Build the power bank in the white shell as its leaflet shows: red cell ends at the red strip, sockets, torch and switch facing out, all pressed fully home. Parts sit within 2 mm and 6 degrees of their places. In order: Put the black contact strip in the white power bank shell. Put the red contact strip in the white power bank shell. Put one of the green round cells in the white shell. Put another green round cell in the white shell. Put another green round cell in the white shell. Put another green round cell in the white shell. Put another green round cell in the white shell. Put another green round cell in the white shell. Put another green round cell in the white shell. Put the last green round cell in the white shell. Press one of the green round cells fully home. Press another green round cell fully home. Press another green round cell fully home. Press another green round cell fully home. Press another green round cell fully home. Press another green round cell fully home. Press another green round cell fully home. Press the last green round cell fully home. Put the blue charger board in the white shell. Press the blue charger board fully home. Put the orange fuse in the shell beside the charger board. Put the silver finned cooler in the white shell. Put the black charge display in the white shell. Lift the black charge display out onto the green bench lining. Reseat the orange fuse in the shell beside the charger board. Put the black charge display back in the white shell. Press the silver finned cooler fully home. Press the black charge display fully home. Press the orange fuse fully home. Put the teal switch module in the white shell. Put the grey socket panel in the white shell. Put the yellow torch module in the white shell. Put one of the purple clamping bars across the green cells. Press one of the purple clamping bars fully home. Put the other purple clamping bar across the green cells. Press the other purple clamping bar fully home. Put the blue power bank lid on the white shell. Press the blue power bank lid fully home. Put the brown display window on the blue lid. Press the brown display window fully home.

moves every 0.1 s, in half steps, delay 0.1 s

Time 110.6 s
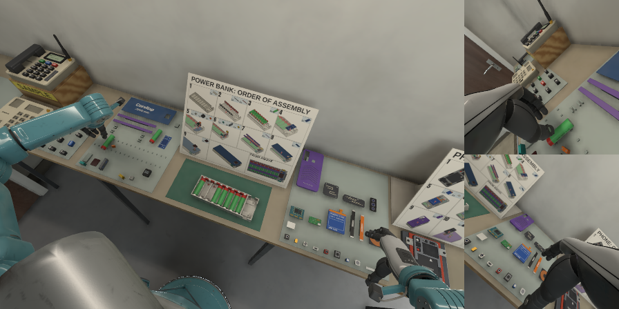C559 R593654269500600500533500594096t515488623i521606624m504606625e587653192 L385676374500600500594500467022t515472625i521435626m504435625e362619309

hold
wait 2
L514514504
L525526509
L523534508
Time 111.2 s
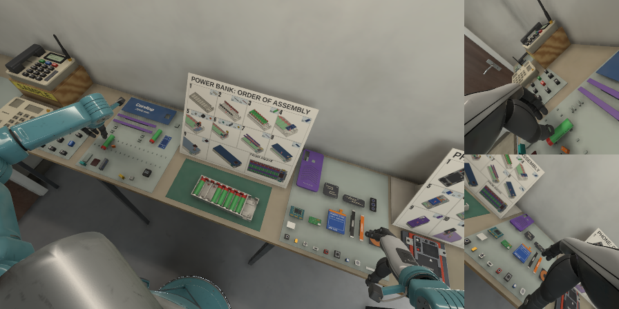C559 R593654269500600500533500594096t515488623i521606624m504606625e587653192 L387678375500600500594500466022t515472625i521435626m504435625e364620311

L512536505
L504534500
L502526499
L500514500
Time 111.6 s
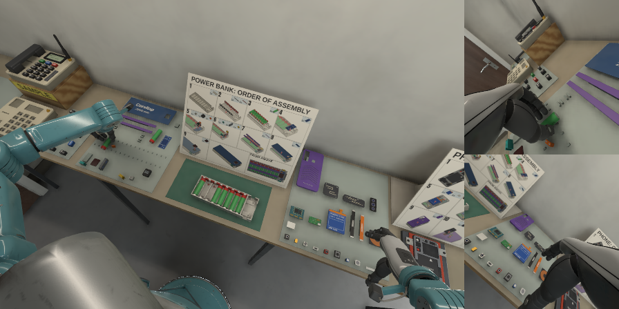C559 R593654270500600500533500594096t515488623i521606624m504606625e587653192 L389685375500600500594500466022t515472625i521435626m504435625e366623312

hold
hold
Lt500496500i500503500m500503500
Lt500493500i500506500m500505500
Lm500505500
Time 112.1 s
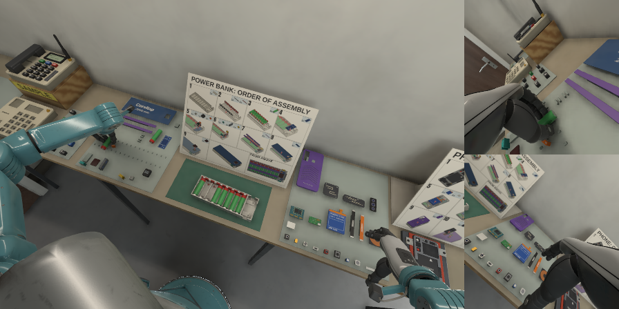C559 R593654270500600500533500594096t515488623i521606624m504606625e587653192 L389686376500600500594500466017t515469625i521437626m504437626e366623312

Lt500499500i500506500m500505500
Lt500495498i500503499m500501499
Lt501491497i500505498m500502499
Lt501487496i499505497m500502498
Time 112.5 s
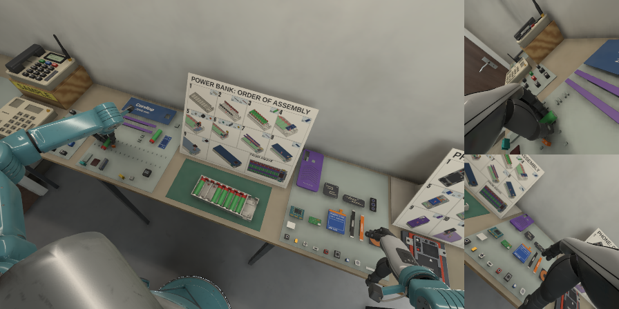C559 R593654270500600500533500594096t515488623i521606624m504606625e587653192 L389686376500600500594500466015t515469625i521440626m504439626e366623312

Li499506498
Li499507498m500503499
Li500507498
Lm500504499
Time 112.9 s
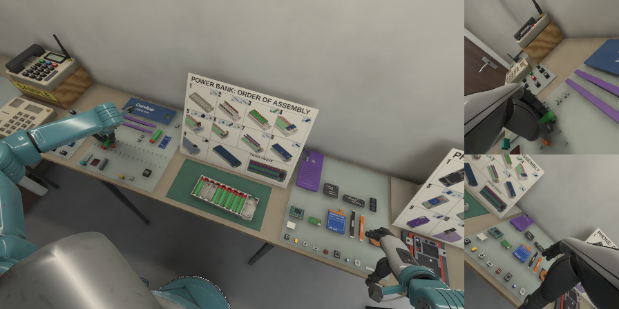C559 R593654270500600500533500594096t515488623i521606624m504606625e587653192 L389686376500600500594500466014t515467624i521439626m504438626e366623312

L500496500
L500478500499502503500
L504462498501504502500
L514458492500512500500
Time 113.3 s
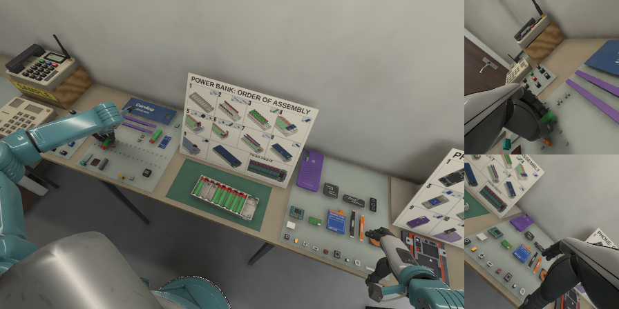C559 R593654270500600500533500594096t515488623i521606624m504606625e587653192 L389683376499600500594501465014t515467624i521439626m504439626e366622312

L530464484500526500500e485480490
L551474472502546499500e478482485
L568480462501564497500e472488479
L579482457499574498500e475492479
